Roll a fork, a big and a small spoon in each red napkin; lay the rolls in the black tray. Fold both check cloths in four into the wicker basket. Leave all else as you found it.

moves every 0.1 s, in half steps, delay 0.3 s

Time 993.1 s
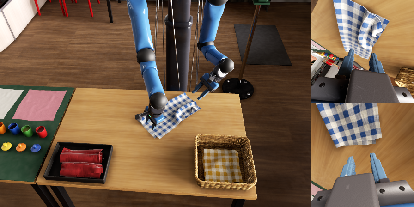C545 R491765474483596522556528422037e486708540 L552762522437575482558530424038e575737609

R490514517489532497500 L486512503492528477500
R490514517489532497500 L484512504492528477500
R488512519489532498500 L484512504492528477500
R488510519491532498500 L484512504492528477500
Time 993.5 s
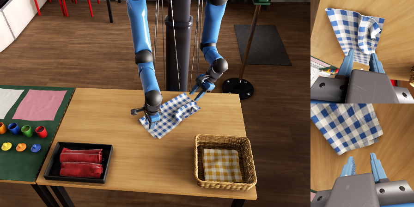C545 R489768478489598517537520409040e483716547 L549765522448584489545516412038e579738606

R490508517491532498500 L484512504493528479500
R490506517491532498503 L484512502495528479500
R490504517491530498500 L484514504495528479500
R490504517493530498500 L482514504495528479503
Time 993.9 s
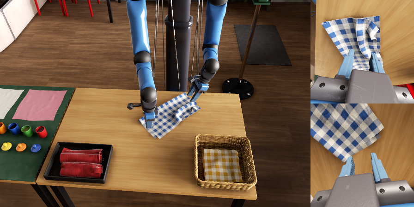C545 R486771483495599511510511401040e479723556 L545768523463593493523502403038e582738601

R488504519495532497500 L482514504494528477500
R488502517495532497500 L482514504494528477506
R490502517495532497500 L482514504495528479500
R490502519497532497500 L482514504497528478508
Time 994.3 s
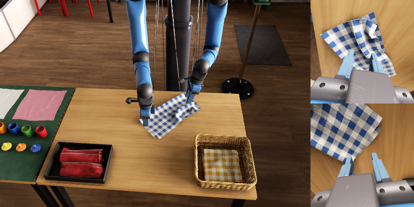C545 R484772486498600506489505401043e478727561 L542771524476597495504496400038e583739598

R490502517498530499500 L485514506497528478500
R490502517498530499500 L482514504497528478500
R490500517499532496500 L481516505496526476500
R488500519499532496500 L483516506496526476504
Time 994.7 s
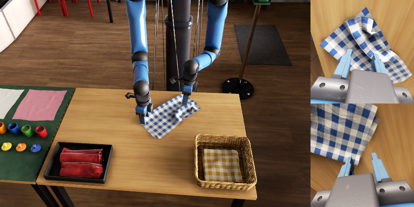C545 R482772490501600502465503406043e476730567 L538774525493600495481494402047e582739593

R488500519499530496500 L485514506499524478500
R490500517500530498500 L487512505500520482500
R491500514500528498500 L488508503499516486500
R493502514500524498503 L492506502500512490500
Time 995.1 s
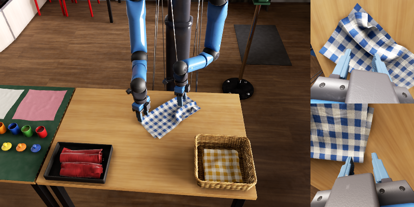C545 R480772494504600500443502418043e474732572 L534778526510599491460496409051e580739589

R494500510498518499500 L495510503499506496500
R496500507500512498500 L497514505500504500500
R499500504500506500500 L499520504503506503500
R500498500500502500500 L499522502503508505500
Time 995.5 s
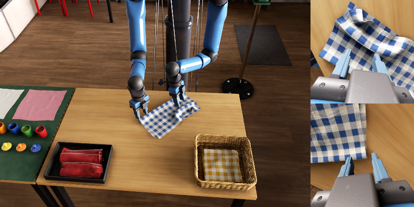C545 R477773498505600498426503433043e473734577 L531780527521597488448501415051e577739587

L499520502501508504500
L500514502500506502500
L503506497500506502500
L508502492502504501500
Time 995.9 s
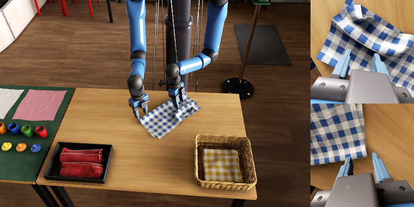C545 R477773498506600498423503436046e473734577 L531784528518598489444501417051e578739588

L519500485500502502500
L528498479
L535498475500500500500
L539500474
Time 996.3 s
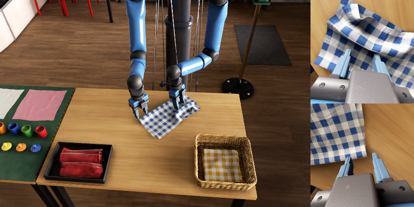C545 R477772498506600498423503436046e473734577 L532786527516598489441501420051e579739588

L541500476500498498500
L540500476
L540500478500496498500
L542500480
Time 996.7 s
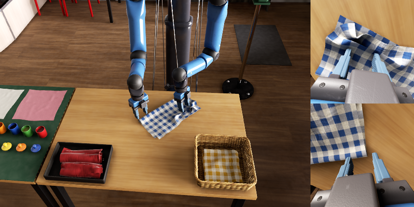C545 R477772498506600498423503436046e473734577 L540786521516598489441501420051e580739589

L544500479498498500500
L545498481
L543498481
L537498481500502498500
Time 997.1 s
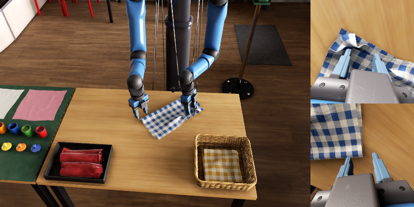C545 R477772498506600498423503436046e473734577 L549786516517598489442501418051e580739590

L529496483500506498500
L523490486500508500500
L521474487500512500500
L518458488500514500500
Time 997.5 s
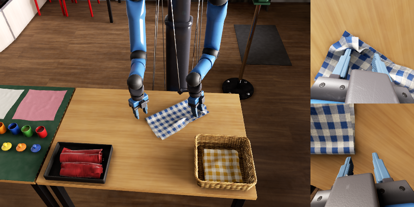C545 R477772498506600498423503436046e473734577 L558786511516598489442501419051e580739590

L512452491500512500500
L508454492500512500500
L504464493500510500500
L501474496
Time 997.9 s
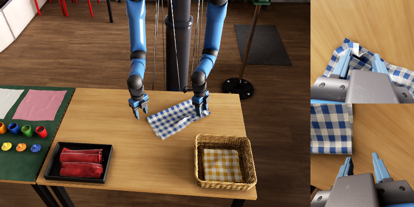C545 R477772498506600498423503436046e473734577 L562781509515598488435500424051e579739590

L502486500500502498500
hold
L500500500
hold
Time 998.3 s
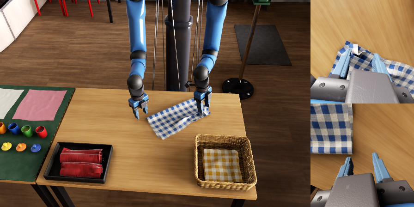C545 R477772498506600498423503436046e473734577 L563772507514598486430500428051e579739587

hold
hold
R502502501500502500500 L495498495502508500500
R505502503500504500500 L489498490502518500500
R509504504500504500500 L482498486502528500500
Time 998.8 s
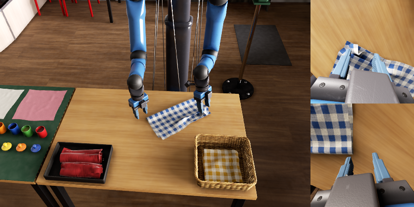C545 R477772498506600498423503436046e473734577 L563772507515598486430501429051e579739587

R511504503500506498500 L479498480502534500500
R511506503500508498500 L478496478502536500500
R511506503500508500500 L478498478501536498500
R511506503500506500500 L476498479501536498500
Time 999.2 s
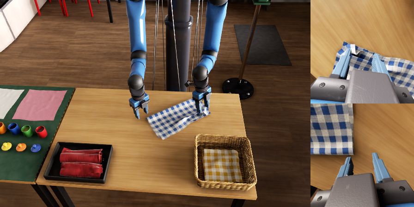C545 R478773499506600498422503438046e473734578 L561772505513598486421502438051e578739585

R511506503500506500500 L477498481503534497500
R511506503500506498500 L479498482503534497500
R511504503500506498500 L479498482501536498500
R511504503500508500500 L477498483501536498500
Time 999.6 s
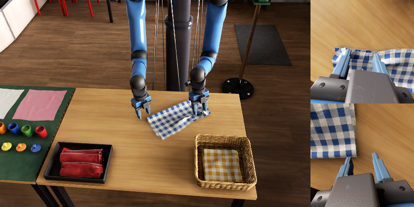C545 R481774499506600497418504442046e474735579 L556771500511598484407504463051e576739581

R509504504502508500500 L477498481501536498500
R509504504501506498500 L477498483501536498500
R509504502500504498497 L477498483501534498500
R507504502500504500497 L477498483503534497500
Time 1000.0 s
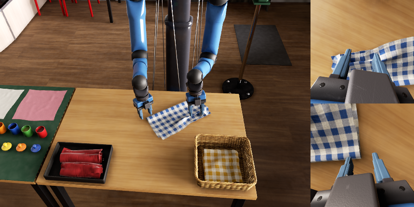C545 R483776500507600497415504447046e475735580 L551771496509598483401507489051e574739577

R505502503500502500497 L478500485503536497500
L478500485501536498500
L478500487501534498500
L478498485501534498500
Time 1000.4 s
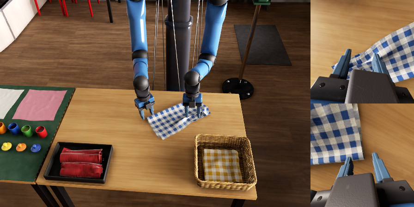C545 R485777501508600497413505450046e475735580 L545771492506598483403509520051e571738571

L478498485501536498500
L478500487501536496500
L477500489501536496500
L477500489501534498500
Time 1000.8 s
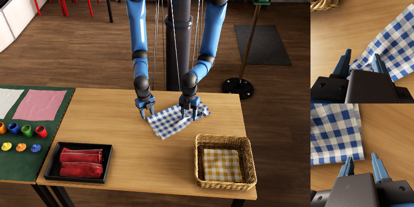C545 R485777501508600497413505450043e475735581 L540771489503599483412511546051e569737568

L479500489501534498500
L479498489501536498500
L477500491501536498500
L477500491501534498500
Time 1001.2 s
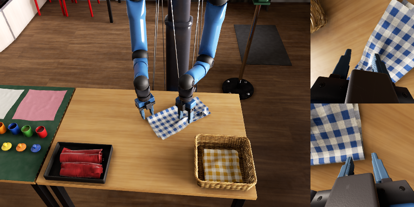C545 R485777501508600497413505450043e475735581 L535771487502599484426512566051e568736565

L479500491501534496500
L479500491501536496500
L477502489501536498500
L477502489501534498500
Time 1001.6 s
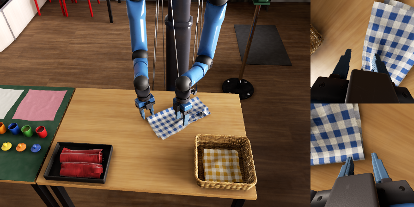C545 R485777501508600497413505450043e475735581 L530771484500599485447513584051e566735562

L477502491501534498500
L477502491501536498500
L478502493501536498497
L478502493501534498500
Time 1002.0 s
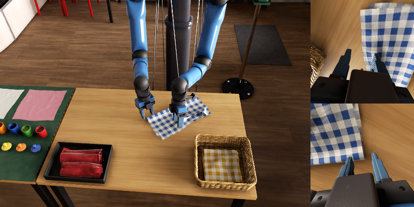C545 R485777501508600497413505450043e475735581 L525772482498599486472513595051e563733558

L478504493503534497500
L476504493503536497500
L475502492501536498500
L478504493503534497500
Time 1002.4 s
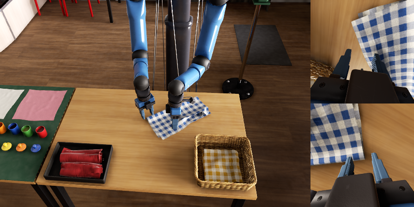C545 R485777501508600497413505450043e475735581 L520772480497599488499512599051e560731555

L478504493503534497500
L478504495503534497500
L478504495504534499500
L476506495504536499500
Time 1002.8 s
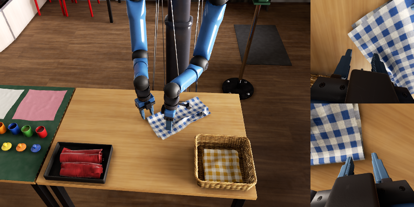C545 R485777501508600497413505450043e475735581 L514773479497600492530508595048e556728550

L476506495504536499497
L476506495506534499500
L476504495505534497500
L477504497505534497500
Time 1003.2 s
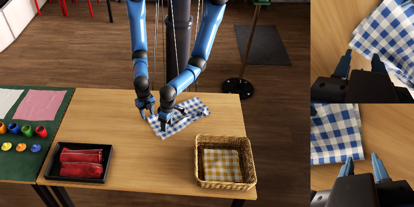C545 R485777501508600497413505450043e475735581 L509775477496600496555505583048e553725547

L479506497508534498500
L481506496510532498500
L481504498508526498500
L485502499508520498500
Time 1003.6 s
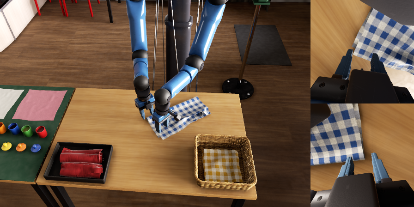C545 R485777501508600497413505450043e475735581 L504776477498600502575500566045e548720542

L492502500506514499500
hold
hold
L500498500
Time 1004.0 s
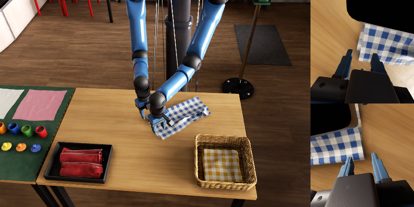C545 R485777501508600497413505450043e475735581 L500777476501600508586495550045e544716537

hold
R500500500 L500500500
R500510500 L500510500
R499522502 L502522501
R499532504 L504528501
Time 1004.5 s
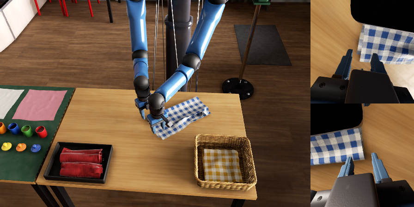C545 R485777501508600497413505450043e475735581 L500777476501600509587495549045e544715537

R499534506500502502500 L504530499
R499526504 L504524499
R500518502 L502516500
R500510502 L502508500
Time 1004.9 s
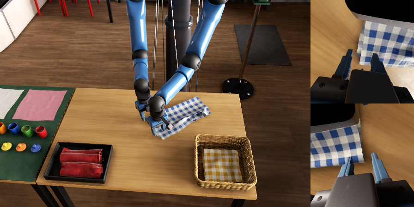C545 R485782501508600497413505451043e475736582 L500782476501600509587494549045e544715537

L500502500
hold
R500498500
hold
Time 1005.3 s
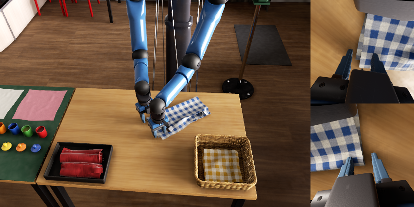C545 R485786502507600497413505451043e475736583 L501786476501600509587494549045e544715537

hold
R500502500 L500502500
R500506500 L500508502
R500506500 L500512502
R500502500502500500500 L500510502
R500502500 L500506500
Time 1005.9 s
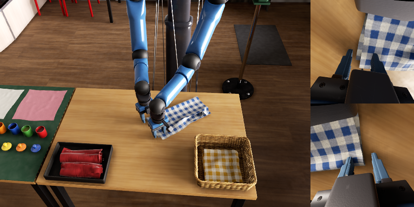C545 R485787502507600497413505451043e475736583 L501786476501600509587495549045e544715536

R500504500 L500508500
R502506500500500500496 L502508501500500498495
R504506501 L505508503
R505506503500498500490 L507508504502500500489
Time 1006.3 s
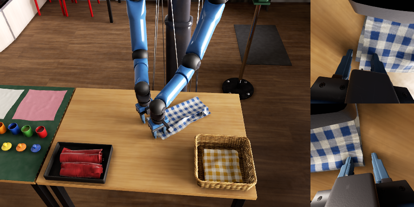C545 R485787502507600498413505451043e475736582 L501787476501600508587495549044e544715536

R507506502
R509506504501500498485 L510508506502500500484
R509504504 L510508506
R507504504500500500494 L510508506502500500493
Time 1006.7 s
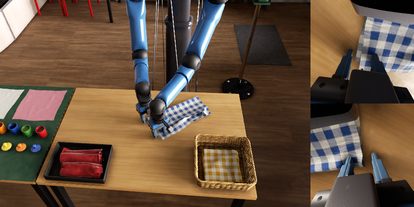C545 R486787502506600497413504451033e475736583 L501787476501600508587495549034e544716537

R507504504 L508508506
R505506505500500500495 L507508504500500500494
R505506505 L510506506
R505506505502500500493 L509506504502500500495
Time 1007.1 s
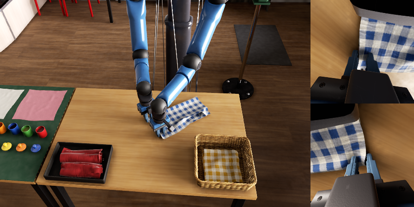C545 R487787503507600497413504451022e475736583 L503787477501600508587495549022e545717538

R508506506 L507506504
R508508506502500500495 L507508504500500500496
R505508505 L508508506
R506508507500500500495 L510508506502500500500
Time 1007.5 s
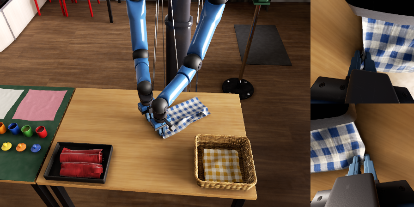C545 R488787503507600497413505451013e475736584 L504787478502600508587495549012e546718539

R508508506500500500495 L509508504
hold
R503512503 L505510503
R503510503
